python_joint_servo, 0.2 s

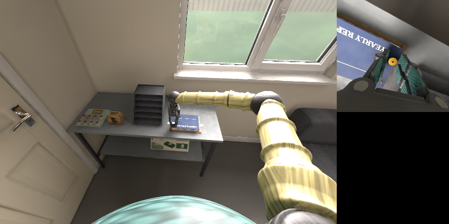R joints 82 40 78 90 84 73 -120, 798 -188 63, 0 0 -100, 14 99 0, 30. Torso joints 695. Base. Head -11 43. Camera 132 -17 809, 72 -14 -68, -19 -98 0
arm.servo_j([1.436, 0.694, 1.360, 1.575, 1.465, 1.273, -2.099])
arm.gripper.move(0.030)
torso.move(0.695)
base.move(0.000, 0.000, 0.000)
head.move(-0.194, 0.750)

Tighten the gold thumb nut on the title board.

arm.servo_j([1.436, 0.694, 1.360, 1.573, 1.466, 1.273, -2.101])
arm.gripper.move(0.000)
